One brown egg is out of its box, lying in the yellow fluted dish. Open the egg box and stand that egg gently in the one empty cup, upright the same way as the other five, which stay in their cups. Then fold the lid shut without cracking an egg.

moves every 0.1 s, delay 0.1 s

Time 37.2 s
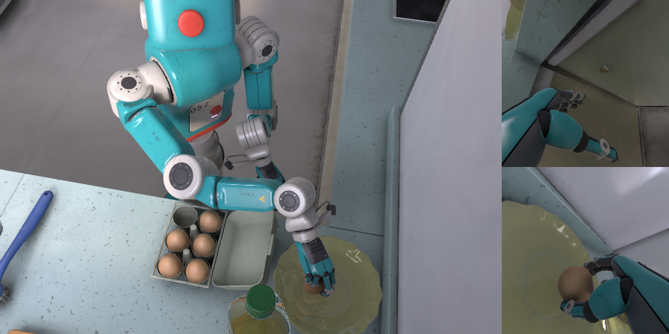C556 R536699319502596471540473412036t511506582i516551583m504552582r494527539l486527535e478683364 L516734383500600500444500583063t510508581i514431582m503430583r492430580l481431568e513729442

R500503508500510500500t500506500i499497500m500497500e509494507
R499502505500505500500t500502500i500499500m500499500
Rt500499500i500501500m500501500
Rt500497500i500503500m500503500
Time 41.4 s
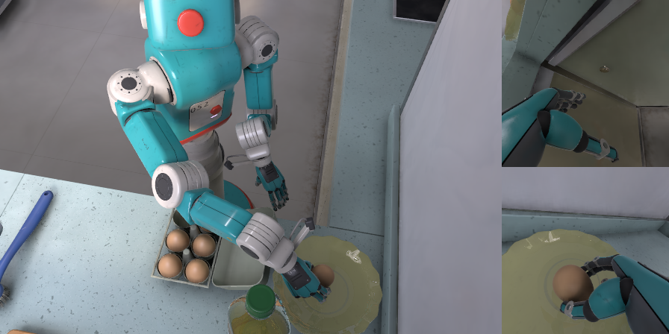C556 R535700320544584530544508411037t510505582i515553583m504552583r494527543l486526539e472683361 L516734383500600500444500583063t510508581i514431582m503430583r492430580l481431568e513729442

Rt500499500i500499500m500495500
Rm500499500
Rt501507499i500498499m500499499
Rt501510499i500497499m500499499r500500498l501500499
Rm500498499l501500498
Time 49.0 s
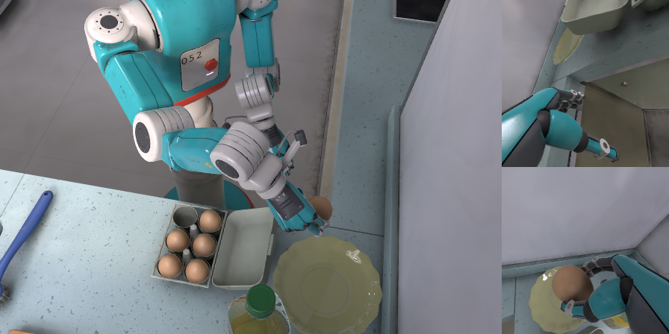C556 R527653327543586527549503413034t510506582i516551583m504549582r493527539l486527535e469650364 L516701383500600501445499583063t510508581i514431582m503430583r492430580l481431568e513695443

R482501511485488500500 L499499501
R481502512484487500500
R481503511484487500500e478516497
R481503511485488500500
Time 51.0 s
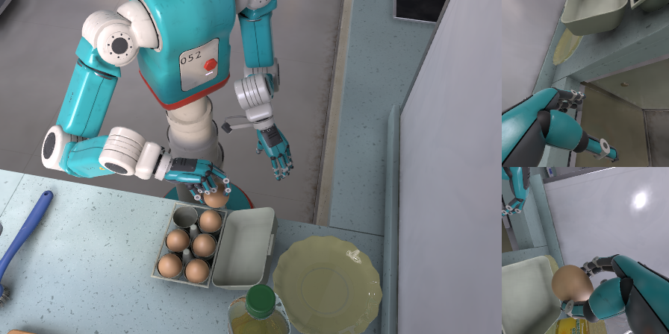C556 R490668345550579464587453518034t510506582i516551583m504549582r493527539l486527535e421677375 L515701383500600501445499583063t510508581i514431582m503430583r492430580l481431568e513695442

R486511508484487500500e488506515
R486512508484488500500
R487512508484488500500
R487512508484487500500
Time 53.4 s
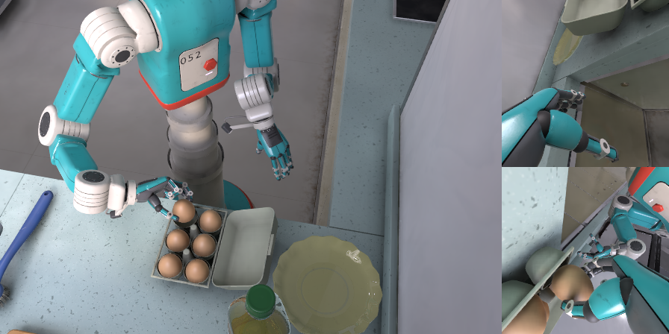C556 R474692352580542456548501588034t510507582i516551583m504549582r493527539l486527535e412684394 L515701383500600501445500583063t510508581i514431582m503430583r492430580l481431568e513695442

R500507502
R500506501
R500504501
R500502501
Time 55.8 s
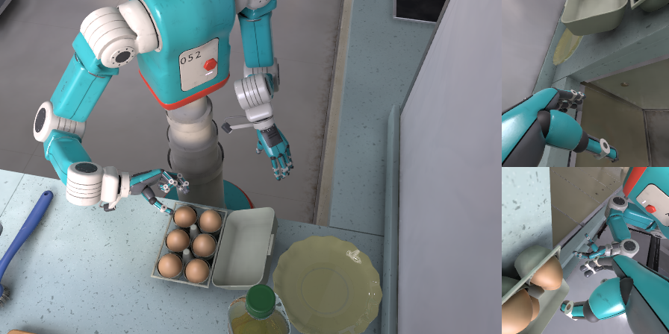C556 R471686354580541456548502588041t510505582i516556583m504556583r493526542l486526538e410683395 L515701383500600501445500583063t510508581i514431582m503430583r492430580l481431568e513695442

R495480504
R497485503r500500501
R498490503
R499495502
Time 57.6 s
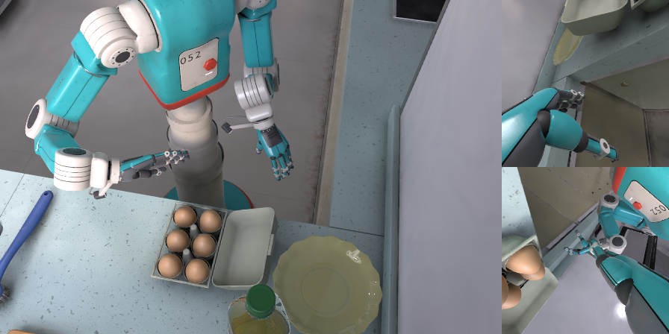C556 R469678355580541456548501588014t540565552i515586572m503591576r489591568l473578560e408681393 L515701383500600501445500583063t510508581i514431582m503430583r492430580l481431568e513695442

Rt481471502i498453506m502447471r505440476l511450487
Rt481474496m502473469r503463468l510462473
Rt486482497l506484475
Ri500497499m500499494l503498489
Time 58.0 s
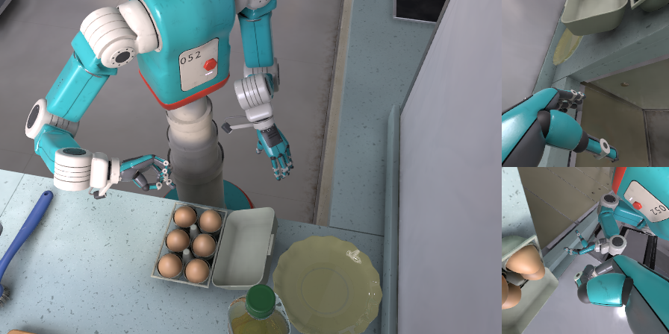C556 R469678355580541456548501588000t520536556i511535583m504529552r493527550l484526547e408681393 L515701383500600501445500583063t510508581i514431582m503430583r492430580l481431568e513695442

Rt496497498i500497499r500500496l501500496
R505496500501502501500t498499498i500498499r500500497
R513492497503506502500l500500498
R523489493505511504500
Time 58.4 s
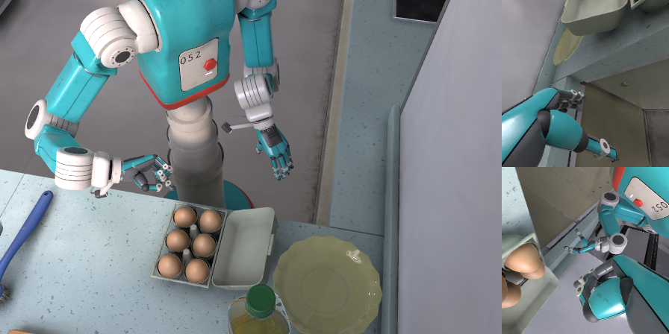C556 R470678354578543455550501587000t514529554i511531582m504529549r493526545l486526540e408681393 L515701383500600501445500583063t510508581i514431582m503430583r492430580l481431568e513695442

R532486489506515505500t500500499i500499500
R536485487506517506500
R537486487507518506500
R536488487507518505500i500501500
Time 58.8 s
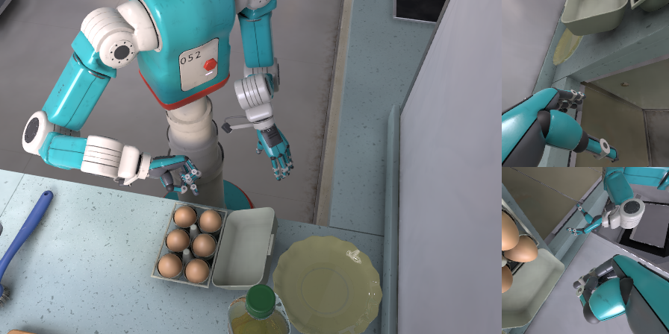C556 R481673349566551445565498576000t514529554i512530582m504529549r493526544l485526539e411677382 L515701383500600501445500583063t510508581i514431582m503430583r492430580l481431568e513695442

R536490487507518505500
R536492488507518506500
R536494488507518506500e548500481
R534496488506518505500i500499500e549499486
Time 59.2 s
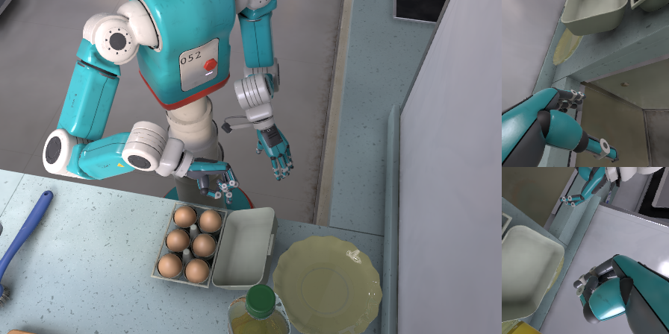C556 R496670343546562436582498557000t514529553i512531582m504529549r493526544l485526539e425674370 L515701383500600501445500583063t510508581i514431582m503430583r492430580l481431568e513695442

R533499488506518506500i500499500
R530501489507518506500i500499500
R528502490507518506500i500501500
R526504491506518506500
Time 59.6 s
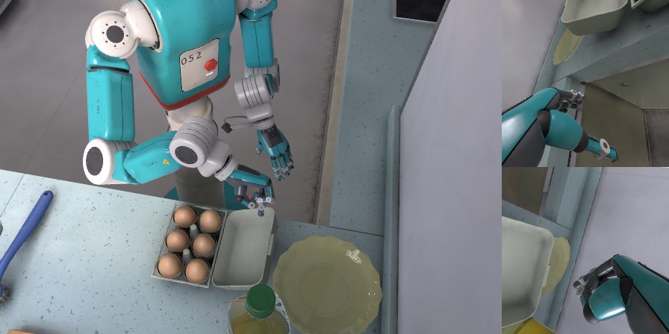C556 R511670337520573434595501530000t514529553i512530582m504529549r493526544l485526539e444672365 L516701383500600501445500583063t510508581i514431582m503430583r492430580l481431568e513696442

R524506491506518505500
R521508492507518505500i499500500
R518510492507518505500i500502501
R515512493507517506500
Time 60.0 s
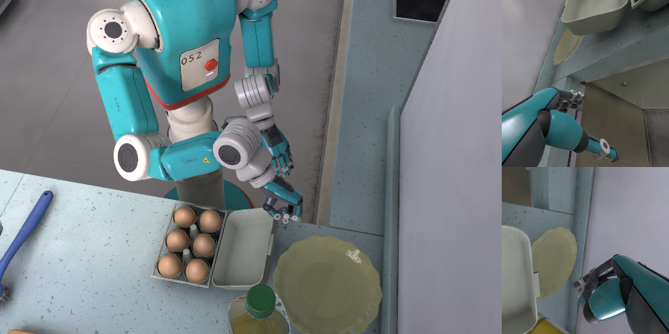C556 R519673333499579439600506507000t514529553i512530582m504529549r493526544l485526539e458668365 L516701383500600501445500583063t510508581i514431582m503430583r492430580l481431568e513696442

R511513495507517506500i500501500
R507514496506518506500
R504516497506518505500
R500518498507517505500
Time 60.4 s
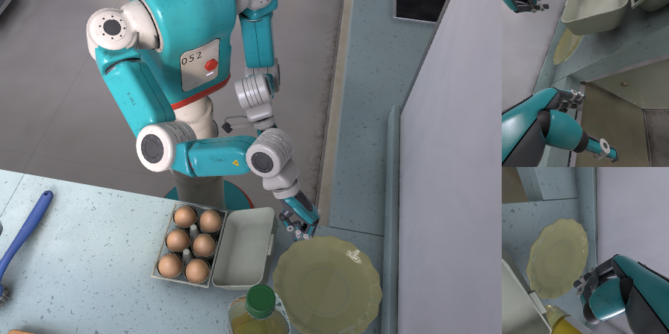C556 R524679330478584450597516483000t514529553i512531582m504529549r493526544l485526539e468664368 L516701383500600501445500583063t510508581i514431582m503430583r492430580l481431568e513696442

R495518500507517505500i500499500
R490514502505513504500
R486508503503508503500
R484503503i500501500
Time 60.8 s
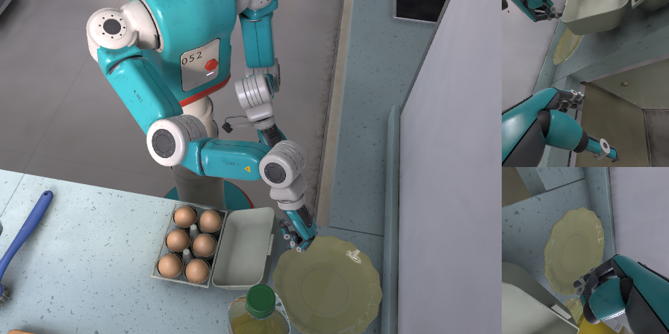C556 R521686330461586466589525462000t514529553i512531582m504529549r493526544l485526539e473662370 L516701383500600501445499583063t510508581i514431582m503430583r492430580l481431568e513696442

R485501503
R489500504
Ri499500500
Ri500499500
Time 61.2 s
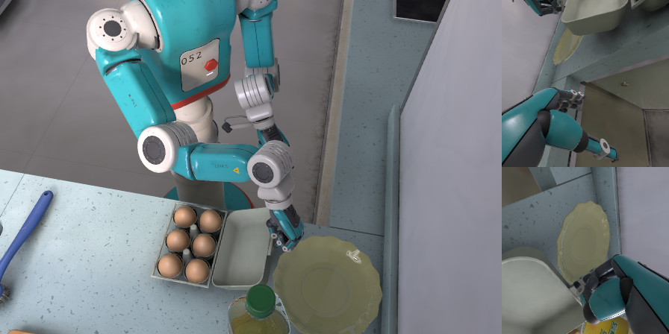C556 R516687331460586467588526460000t514529553i512530582m504529549r493526544l485526539e468666369 L516701383500600501445499583063t510508581i514431582m503430583r492430580l481431568e513696442

Ri500501500
hold
R499498501i500502501
R497496501500500498500
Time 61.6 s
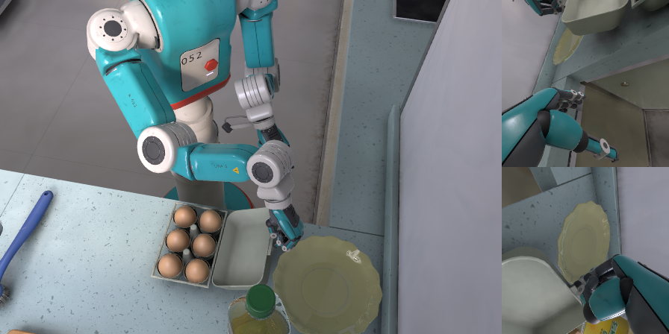C556 R516687331460586467588526461000t514529553i512530582m504529549r493526544l485526539e468666369 L516701383500600501445499583063t510508581i514431582m503430583r492430580l481431568e513696442

R495492501499500496500
R492488501499498495500
R489485502499497494500
R484482504499496491500e478502491
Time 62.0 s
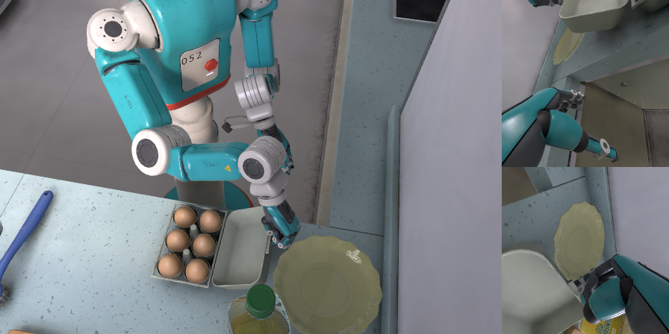C556 R514683331465587466590521462000t514529553i512532582m504529549r493526544l485526539e466667368 L516701383500600501445499583063t510508581i514431582m503430583r492430580l481431568e513696442

R480479506498495489500e472503491
R474478506498495488500
R471480507499494488500
R468483507499494487500
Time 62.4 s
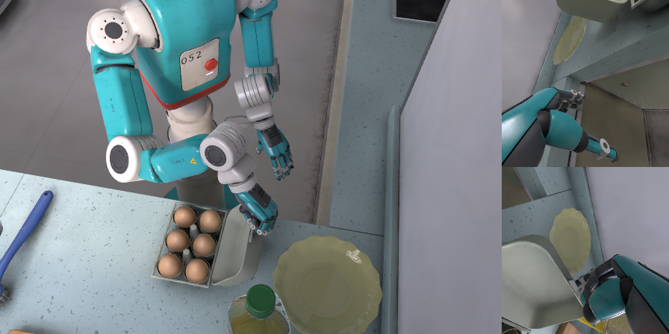C556 R506675332482591462595505468000t514529553i512532582m504529549r493526544l485526539e455669365 L516701383500600501445499583063t510508581i514431582m503430583r492430580l481431568e513695443

R466487507499494487500
R465492507500494486500
R465497508500494487500
R465502508500494487500
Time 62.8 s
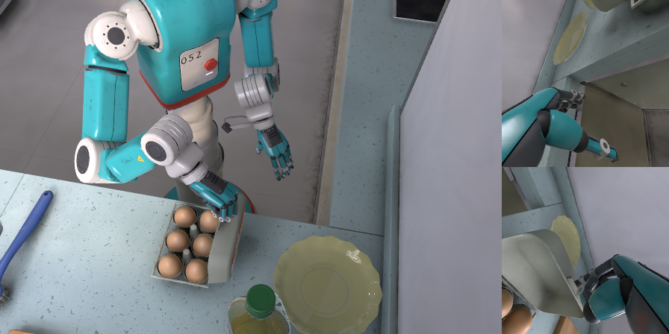C556 R492671335504592461596486477000t514529553i512532582m504529549r493526544l485526539e439674367 L515701383500600501445499583063t510508581i514431582m503430583r492430580l481431568e513695443

R465505508501494487500
R466510508501494487500e466515529
R468514507501494487500
R471519506501494487500
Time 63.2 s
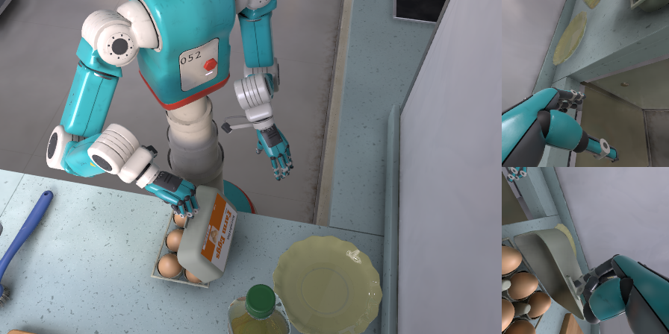C556 R478674338525589463593468485000t514529553i512532582m504529549r493526544l485526539e422679376 L515701383500600501445499583063t510508581i514431582m503430583r492430580l481431568e513695442

R473522505502494487500
R476526505502495487500
R479527504502495487500
R485525504502495489500
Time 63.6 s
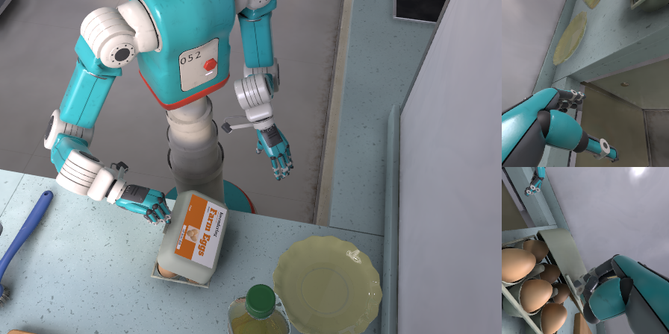C556 R468684340545583468586450492000t514529553i512532582m504529549r493526544l485526539e415685391 L515701383500600501445499583063t510508581i514431582m503430583r492430580l481431568e513695442

R489522503501496491500
R493518502501497493500
R496514502501497495500
R498510502501498497500
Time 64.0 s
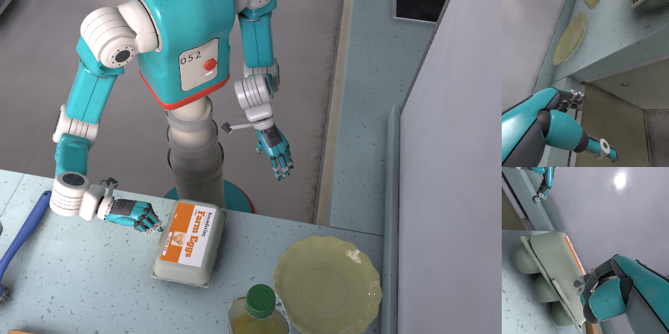C556 R463692340557577472580440495000t514529553i512532582m504529549r493526544l485526539e417689398 L515701383500600501445500583063t510508581i514431582m503430583r492430580l481431568e513695442

R499506501501499498500
R500502501
hold
hold
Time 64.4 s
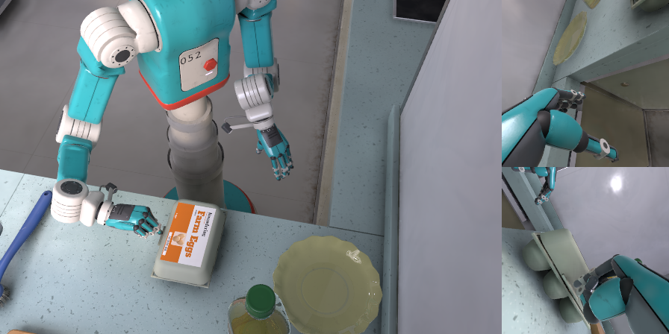C556 R463695341559576474578438496000t514529553i512532582m504529549r493526544l485526539e418689398 L515701383500600501445500583063t510508581i514431582m503430583r492430580l481431568e513695442

hold
R499495502
R498490502
R498480502
R500471501
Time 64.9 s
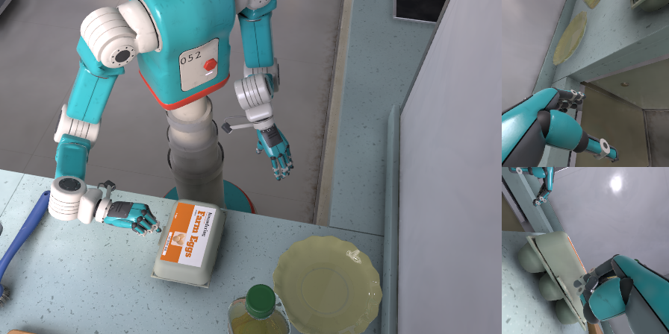C556 R463693341559576474578438496000t514529553i512532582m504529549r493526544l485526539e417689398 L515701383500600501445499583063t510508581i514431582m503430583r492430580l481431568e513695442

R506464500
R514461499
R522463498
R525468497
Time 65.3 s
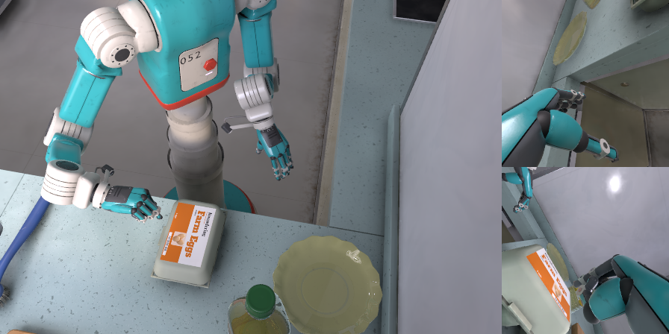C556 R466677340559576474578438496000t514529553i512532582m504529549r493526544l485526539e415686392 L515701383500600501445500583063t510508581i514431582m503430583r492430580l481431568e513695442

R521477498
R514485499
R507492501
hold
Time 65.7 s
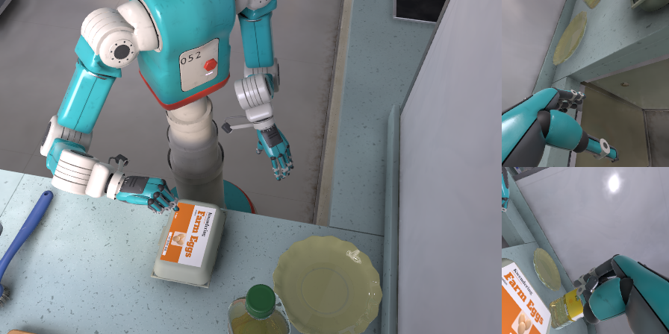C556 R474669339559576474578438496000t514529553i512532582m504529549r493526544l485526539e416682384 L515701383500600501445500583063t510508581i514431582m503430583r492430580l481431568e513695442

hold
R500499501
hold
hold
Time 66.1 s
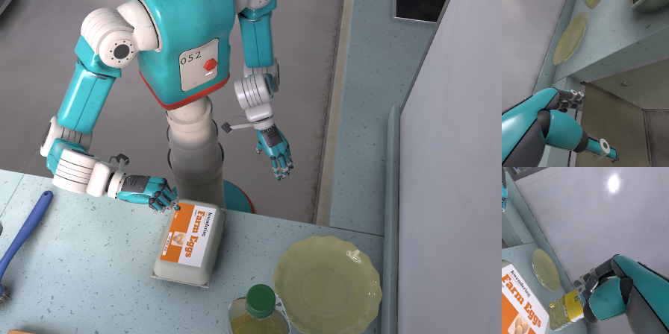C556 R474668339559576474578438496000t514529553i512532582m504529549r493526544l485526539e416682384 L515701383500600501445500583063t510508581i514431582m503430583r492430580l481431568e513695442

hold
hold
hold
hold
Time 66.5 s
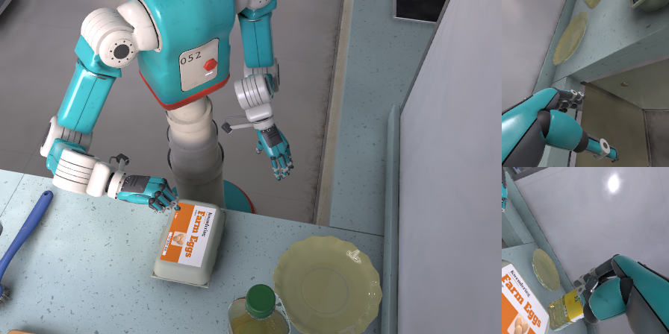C556 R474668339559576474578438496000t514529553i512532582m504529549r493526544l485526539e417682384 L515701383500600501445500583063t510508581i514431582m503430583r492430580l481431568e513695442

done
